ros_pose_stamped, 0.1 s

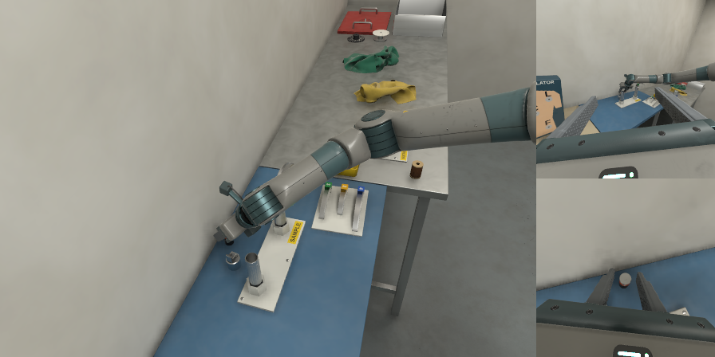R 817 -312 52, 52 -37 -77, -58 -81 0, 48. L 395 353 368, 53 -84 -7, -80 -53 29, 128. Base. Camera 553 353 835, 14 -74 -66, -99 -11 -9
right_pose: {position: {x: 0.8172, y: -0.3115, z: 0.0519}, orientation: {x: 0.895, y: -0.289, z: 0.323, w: 0.102}}
right_gripper: {position: 0.0483}
left_pose: {position: {x: 0.3952, y: 0.3534, z: 0.3677}, orientation: {x: 0.686, y: -0.253, z: 0.541, w: 0.414}}
left_gripper: {position: 0.1280}
base: {forward: 0.0000, left: 0.0000, turn_left: 0.000}

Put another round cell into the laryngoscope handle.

right_pose: {position: {x: 0.8172, y: -0.3117, z: 0.0518}, orientation: {x: 0.897, y: -0.285, z: 0.323, w: 0.102}}
right_gripper: {position: 0.0083}
left_pose: {position: {x: 0.3954, y: 0.3536, z: 0.3676}, orientation: {x: 0.686, y: -0.254, z: 0.541, w: 0.414}}
base: {forward: -0.0001, left: -0.0001, turn_left: 0.000}
